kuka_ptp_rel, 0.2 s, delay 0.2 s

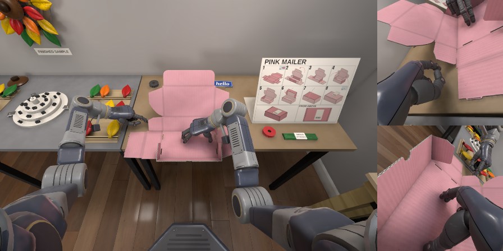R joints -12 30 8 74 33 -94 -79, 502 -39 815, 8 2 -100, 3 100 2, 96, tips 15 -10 123, 24 106 124, 7 107 125, -9 40 66, -21 39 59. L joints 33 49 -25 39 70 -83 -90, 593 264 809, 9 -23 -97, -37 90 -24, 0, tips 33 -78 95, 29 -109 121, 6 -40 64, -10 -37 59, -22 -37 54. Torso joints 578. Base. Head 0 52. Camera 107 1 1432, 61 0 -79, 0 -100 0

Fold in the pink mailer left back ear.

R: GRIP(86.1)
R: SET_middle({middle_x 0.1, middle_y -0.9, middle_z 0.8})
L: PTP_REL {A1 3.23, A2 -5.39, A3 -1.51, A4 10.32, A5 -0.04, A6 -0.93, A7 4.62}
